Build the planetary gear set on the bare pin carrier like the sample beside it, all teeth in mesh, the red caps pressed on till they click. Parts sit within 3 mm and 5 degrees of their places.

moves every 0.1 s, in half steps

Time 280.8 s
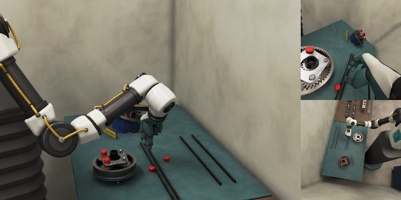C519 R497641539498600503478497597024t515527625i524566625m507567625r490540566l478540559e436607483

R572528540502510496500
R557530533501508498500
R540530523
R525528514
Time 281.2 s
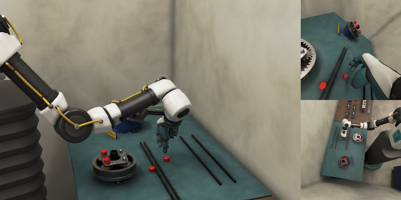C519 R509647545498600504483496598024t515527625i524566625m507567625r490540566l478540559e443602494

R513518506499502497500
hold
hold
R496496500501500498500
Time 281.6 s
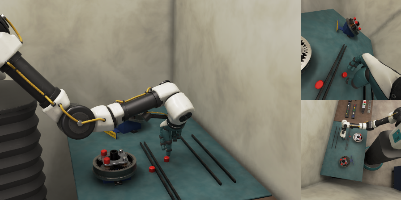C519 R511650546499600503483497599024t515527625i524566625m507567625r490540566l478540559e444601496

hold
hold
R497512501
R497526501501500498500
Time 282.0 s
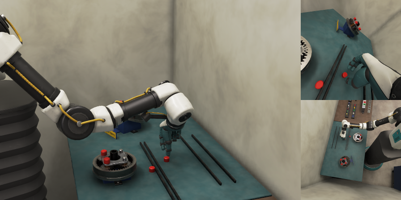C519 R511650546499600504483496599024t515527625i524566625m507567625r490540566l478540559e444601496

R497532501
R496528500
R497520501
R497514501
